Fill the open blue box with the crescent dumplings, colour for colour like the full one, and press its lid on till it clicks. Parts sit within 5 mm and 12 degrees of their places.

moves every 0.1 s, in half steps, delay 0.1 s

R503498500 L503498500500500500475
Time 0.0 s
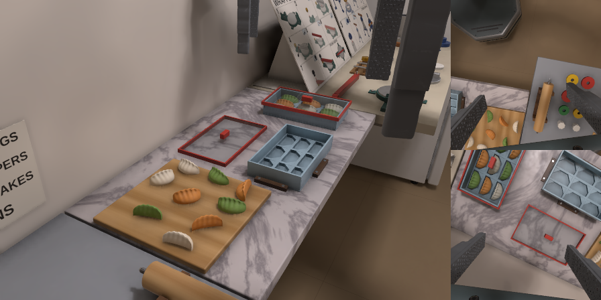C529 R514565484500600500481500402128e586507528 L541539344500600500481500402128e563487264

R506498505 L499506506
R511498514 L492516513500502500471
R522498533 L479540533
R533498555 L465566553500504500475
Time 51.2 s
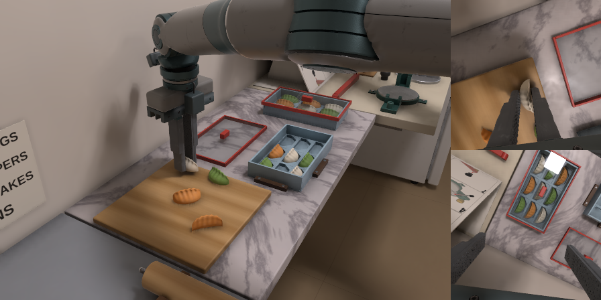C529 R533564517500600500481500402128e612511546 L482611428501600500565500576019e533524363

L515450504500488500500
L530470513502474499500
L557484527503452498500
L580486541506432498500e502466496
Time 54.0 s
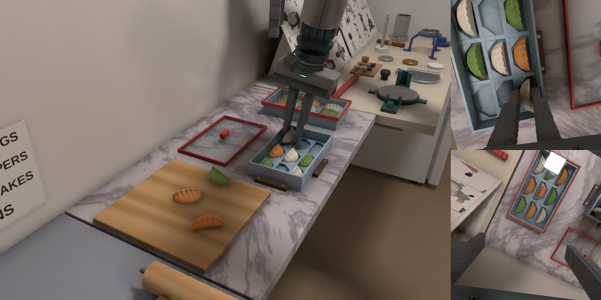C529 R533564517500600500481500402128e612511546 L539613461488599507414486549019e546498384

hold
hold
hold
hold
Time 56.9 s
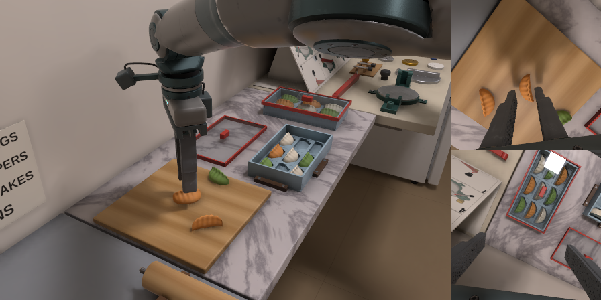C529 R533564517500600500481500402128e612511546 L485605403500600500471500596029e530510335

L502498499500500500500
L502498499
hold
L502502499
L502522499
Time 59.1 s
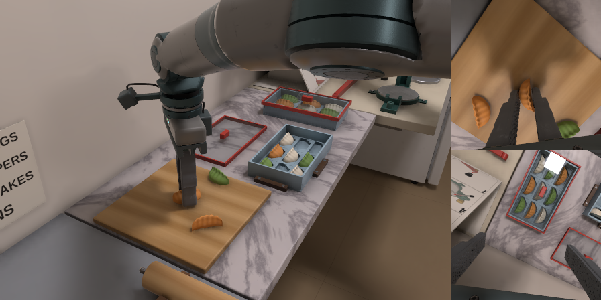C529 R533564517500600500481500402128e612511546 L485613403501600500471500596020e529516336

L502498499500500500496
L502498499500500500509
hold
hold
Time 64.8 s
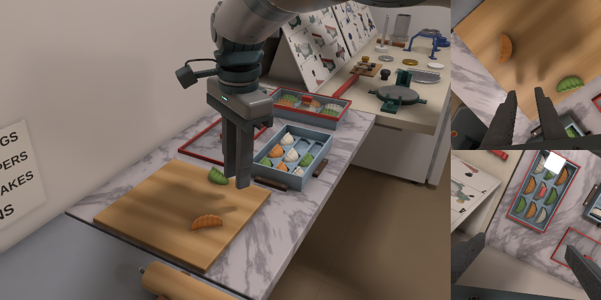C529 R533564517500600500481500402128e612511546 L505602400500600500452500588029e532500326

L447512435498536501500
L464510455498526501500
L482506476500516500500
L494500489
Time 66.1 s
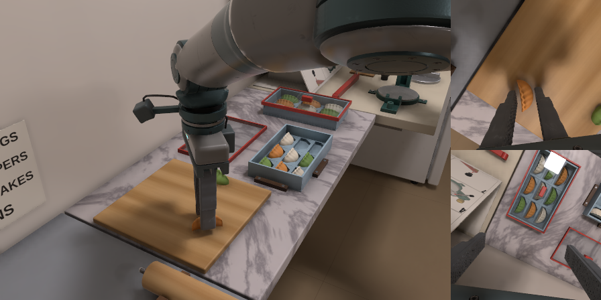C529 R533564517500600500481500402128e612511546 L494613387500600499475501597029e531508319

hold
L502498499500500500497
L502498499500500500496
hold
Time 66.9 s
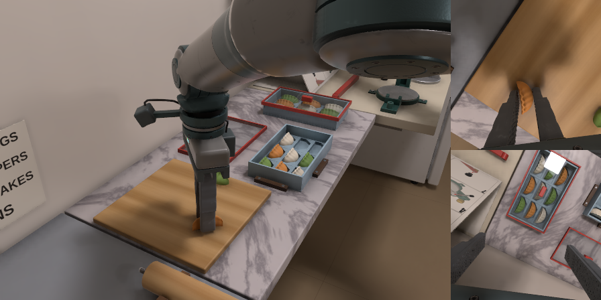C529 R533564517500600500481500402128e612511546 L494614387499600500475500597023e531509319

L502498499500500500497
L502498499500500500496
L502498499500500500509
L502498499500500500497
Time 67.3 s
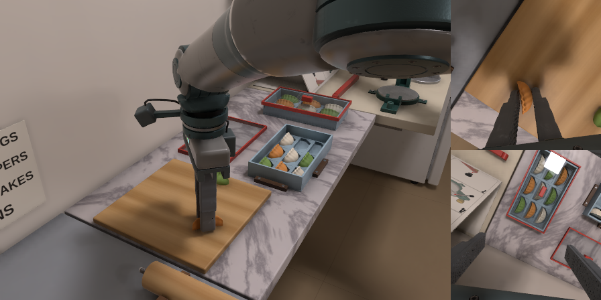C529 R533564517500600500481500402128e612511546 L494614387499600500475500597021e531509319

L500498497500500500496
L500498497500500500509
L502500499502500499497
hold
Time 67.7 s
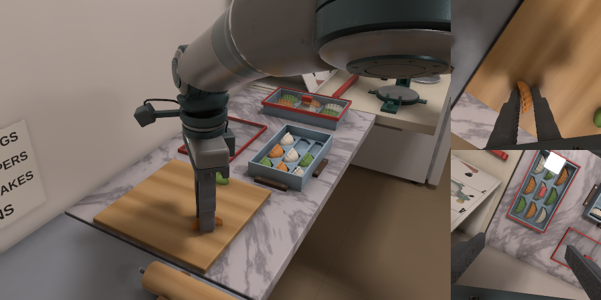C529 R533564517500600500481500402128e612511546 L494614387499600500475500597020e531509319

L503498498500500500509
hold
hold
hold
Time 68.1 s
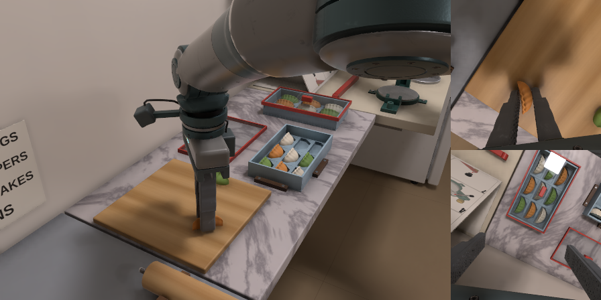C529 R533564517500600500481500402128e612511546 L494614387500600500475500597020e531509319

L500486497
L499470498502500499500
L500450500
L503440500502502499500
L512452509500512500500
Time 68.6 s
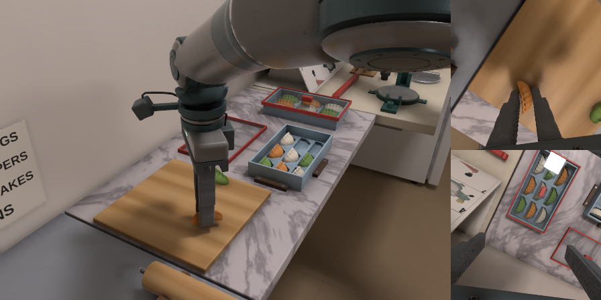C529 R533564517500600500481500402128e612511546 L494609387500600500475500597020e531507318

L521470522501526502500
L542486546503550500500
L560490568504568499500
L572490581506580498500
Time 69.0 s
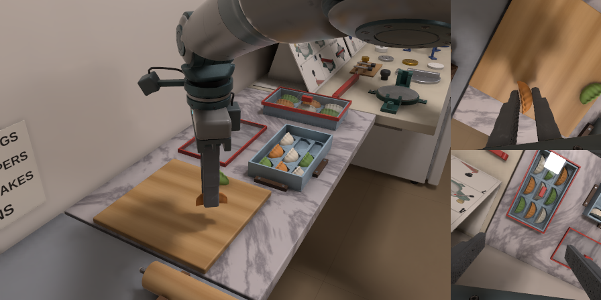C529 R533564517500600500481500402128e612511546 L497603391500600501489499599020e532503318

L576490586506584498500e494506552
L577492587506584498500e494506556
L577494587506584498500
L579496586505584496500
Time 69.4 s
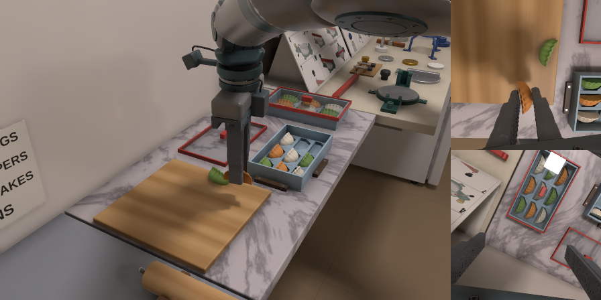C529 R533564517500600500481500402128e612511546 L510602406502600503539496592020e531504327

L577496585505586496500
L577498585505586496500
L577500585504584495500
L576500583504584495500
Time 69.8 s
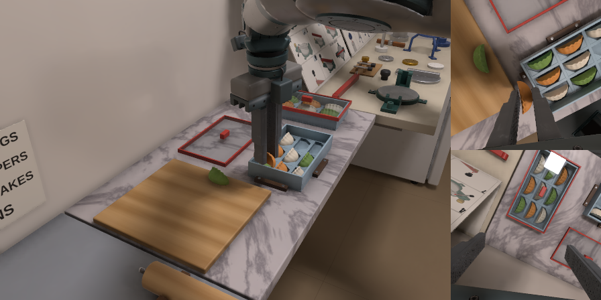C529 R533564517500600500481500402128e612511546 L523601422506600504580493560020e530506338

L576502583502584493500
L578504582504584495500
L578506582501584494500
L576508583501584494500e527526607
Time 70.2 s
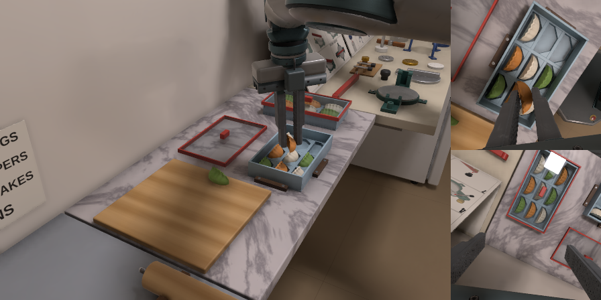C529 R533564517500600500481500402128e612510546 L537602437511599501599489511020e532511354

L574508580499582496500
L559508563500568497500
L541506542502550499500
L519502519502528499500
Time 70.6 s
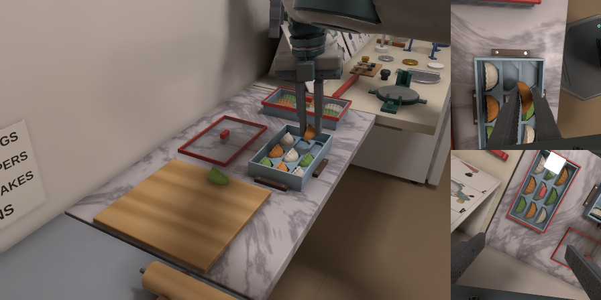C529 R533564517500600500481500402128e612511546 L550604451513599494592486463020e537515372

L508500504
hold
hold
hold
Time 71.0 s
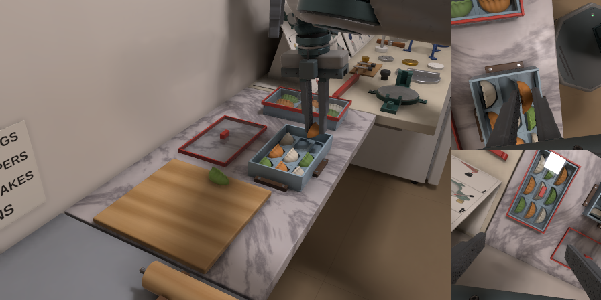C529 R533564517500600500481500402128e612511546 L552604454513599493586486452020e538517375

L504518499
L507536500
L509544498
L508536497
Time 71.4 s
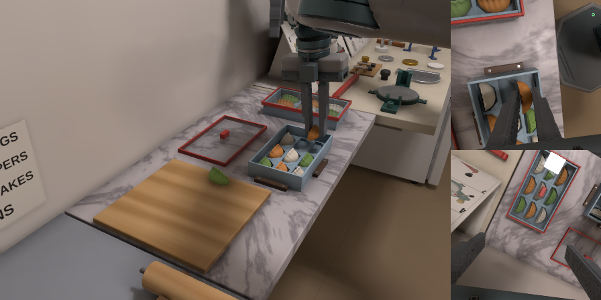C529 R533564517500600500481500402128e612511546 L552607454513599493586485452020e538518376

L506524498501500502500
L505518496501500502510
L500508497500500500503
L499504498
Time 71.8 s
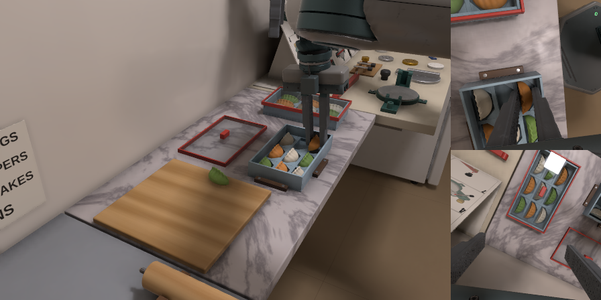C529 R533564517500600500481500402128e612511546 L553613454512599494587486452026e538522377

hold
hold
hold
hold
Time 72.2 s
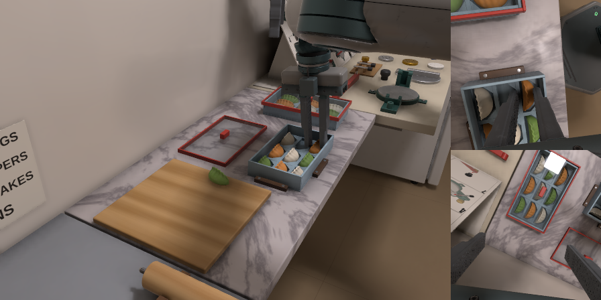C529 R533564517500600500481500402128e612511546 L553614454513599493586485452023e538522377

hold
L500498497
L499492498
L497480500
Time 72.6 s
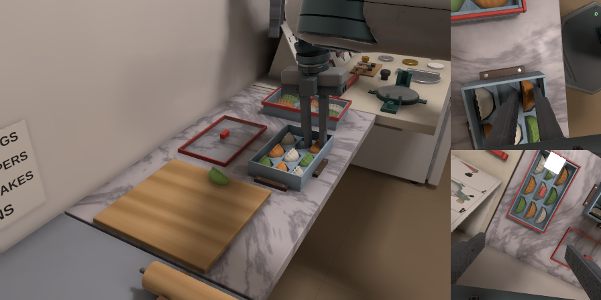C529 R533564517500600500481500402128e612511546 L553614454513599493586485452023e538522377

L494464502
L491446504
L486446501501496502506
L477460489501486502500
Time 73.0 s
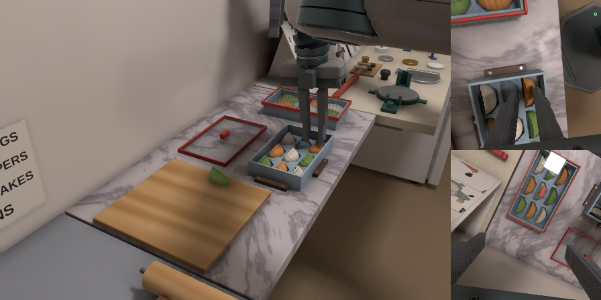C529 R533564517500600500481500402128e612511546 L551608455513599493586486452023e538520377

L457478472501470504500
L430486452501452504500
L409488438502440506500
L399490431503436508500
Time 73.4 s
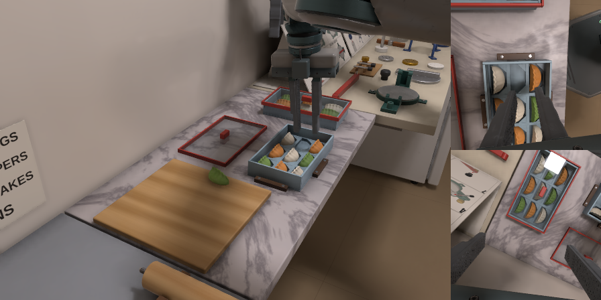C529 R533564517500600500481500402128e612511546 L544603451511599495593488466029e536516371

L398494429502434509500
L396498430499434508500
L396500430499434508500e488490444
L396504430499434508500
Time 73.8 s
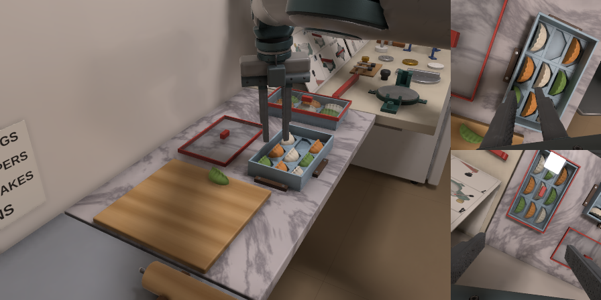C529 R533564517500600500481500402128e612511546 L526602439508600500600492506029e532513357

L396506427497434510500
L395510426496434508500
L410510435496440508500
L433510450496454505500
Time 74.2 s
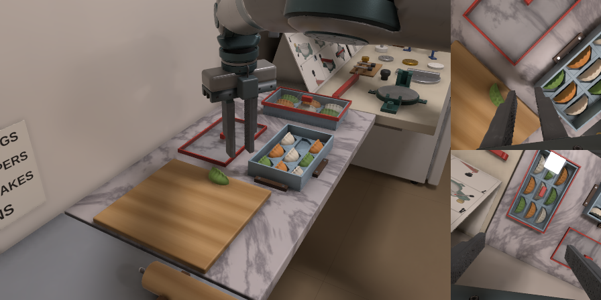C529 R533564517500600500481500402128e612511546 L507604427503600501589497545029e531512348

L461508471498470504500
L484504485
hold
hold
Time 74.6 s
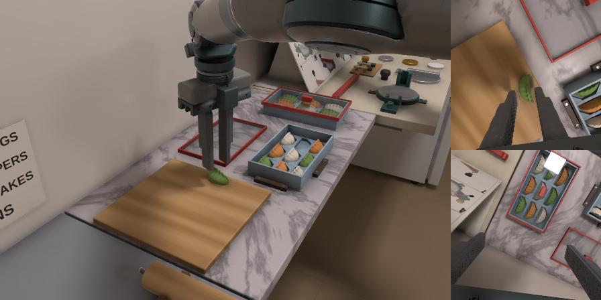C529 R533564517500600500481500402128e612511546 L497605420500600500576500564029e530513345

hold
L502520499501504502500
L500540500501506502500
L502546499
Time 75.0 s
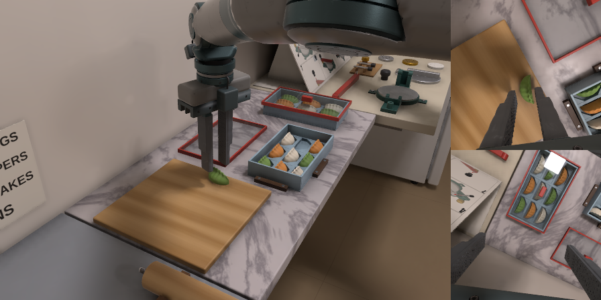C529 R533564517500600500481500402128e612511546 L497607420500600500577500564029e530514345

L500534497
L500518497
hold
hold
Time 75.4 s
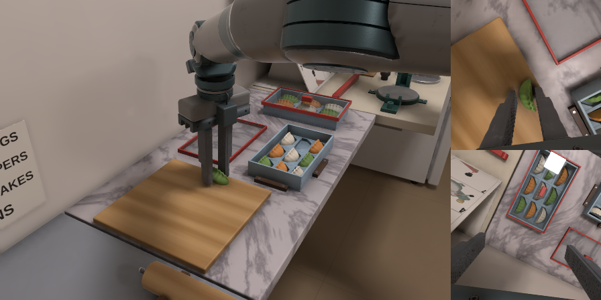C529 R533564517500600500481500402128e612511546 L497613420500600500578500563029e530518346

L503498498500500500497
L503498498500500500496
hold
L502498499502500499497
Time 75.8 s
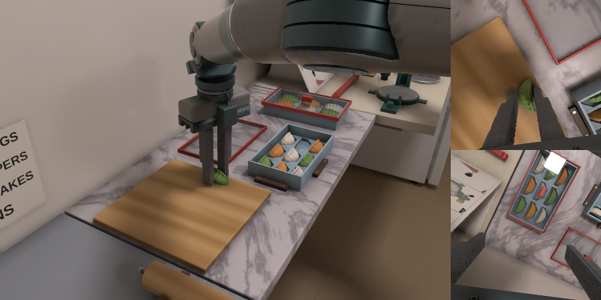C529 R533564517500600500481500402128e612511546 L497614420500600500578500563025e530518346

hold
hold
L503498498501500502497
hold
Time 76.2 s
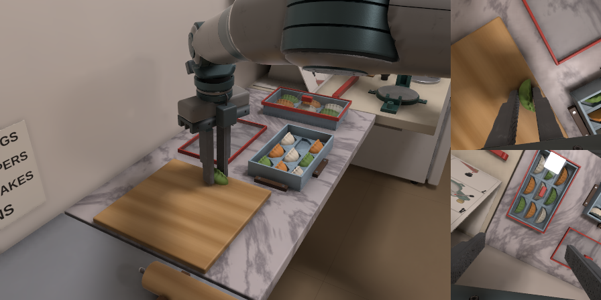C529 R533564517500600500481500402128e612511546 L497614420500600500578500563022e530518346

L503498498500500500496
L500498497500500500509
L500498497500500500497
L500498497500500500509
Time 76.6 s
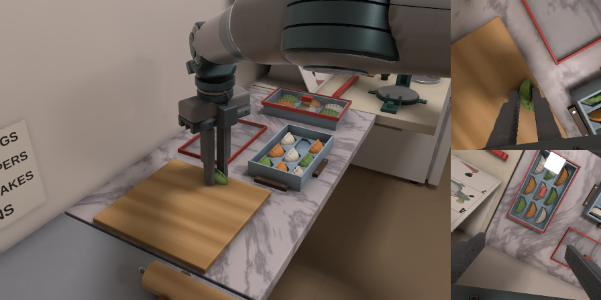C529 R533564517500600500481500402128e612511546 L497614420500600501578500562021e530518345

hold
hold
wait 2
L502484499
L504470499
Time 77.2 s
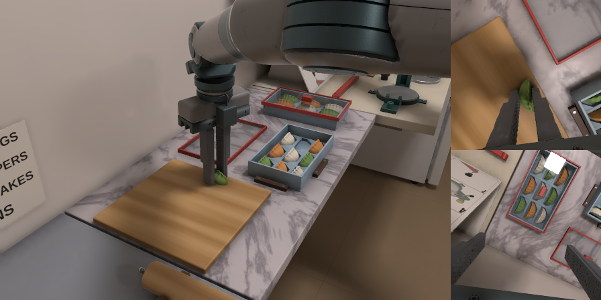C529 R533564517500600500481500402128e612511546 L497613420500600500578500563020e530518345

L503450498
L504442499500498500500
L511450504500486500500
L523468515500472500500
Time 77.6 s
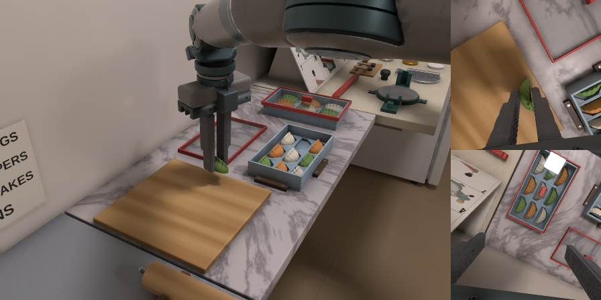C529 R533564517500600500481500402128e612511546 L497605421500600501577500563020e530514344

L545482531500446500500e507476532
L564486547500426500500
L580488558500414500500
L584490560500410500500
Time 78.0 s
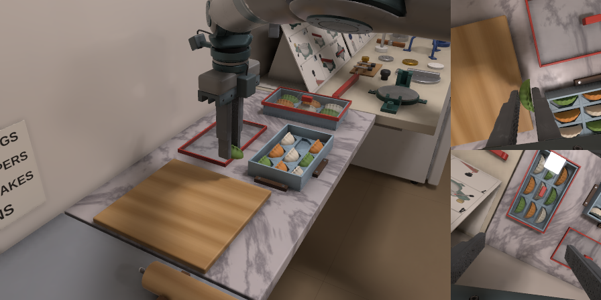C529 R533564517500600500481500402128e612511546 L505602427500600500551500586020e531509348

L585492561499408498500
L584494560500408500500
L581498559500408500500
L584500560500408500500
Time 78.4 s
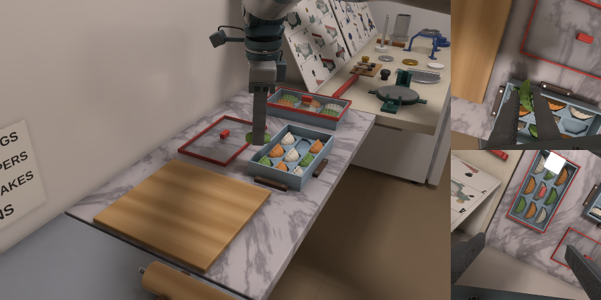C529 R533564517500600500481500402128e612511546 L520601438499600499498501600020e534504358

L584502560502406499500e529478573
L584504560502408499500
L584506560502408499500
L580510558500410500500
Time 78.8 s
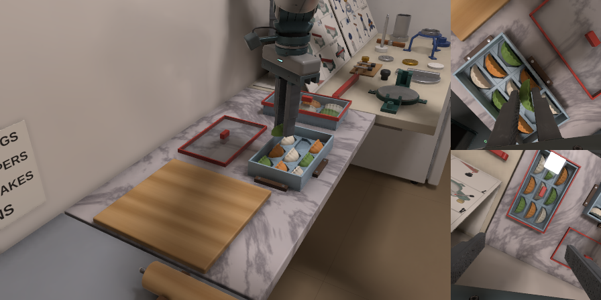C529 R533564517500600500481500402128e612511546 L535602449500600500444500583020e539498370

L563510545500426500500
L544508530500446500500
L523504515502470499500
L510500503502486499500
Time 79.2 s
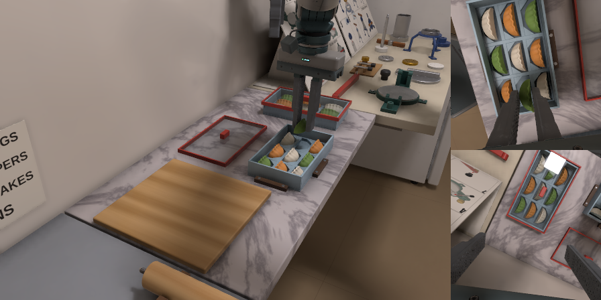C529 R533564517500600500481500402128e612511546 L545604457500600499415500552020e545496382

hold
hold
L502498499
L502502499
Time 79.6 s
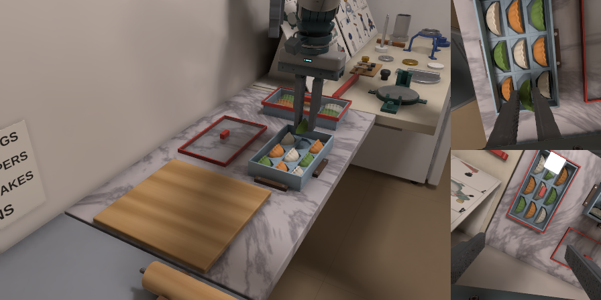C529 R533564517500600500481500402128e612511546 L546604457501600500413501549020e546496382

L503520498500502503500
L505540496500504503500
L506546495
L505540496
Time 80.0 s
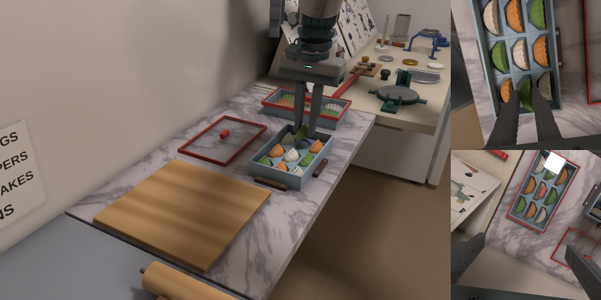C529 R533564517500600500481500402128e612511546 L546609457500600499414500550020e546497383

L502526499
L502518499502500499510
L502508499502500499503
L504504495500500500500
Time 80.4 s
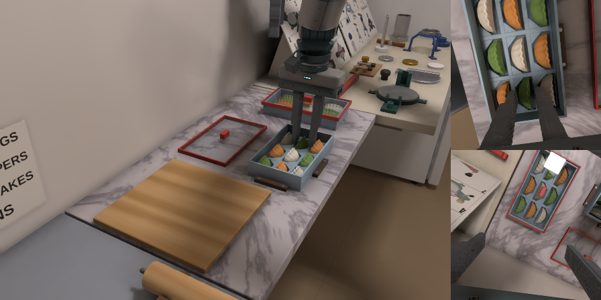C529 R533564517500600500481500402128e612511546 L546614457500600500414500551030e545501385

hold
hold
hold
hold
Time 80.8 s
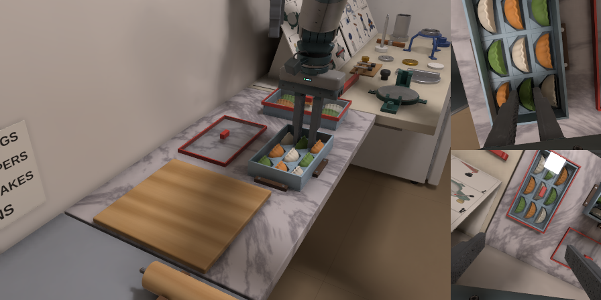C529 R533564517500600500481500402128e612511546 L547614457500600500414500551023e545502385

hold
L502486499
L502472499
L502450499
L499438498500500500507
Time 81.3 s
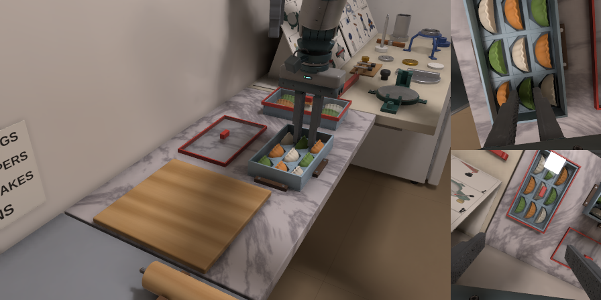C529 R533564517500600500481500402128e612511546 L547612457500600500414500551023e545500384

L487446500
L474466502501500502500
L446480510
L417484516504500502500
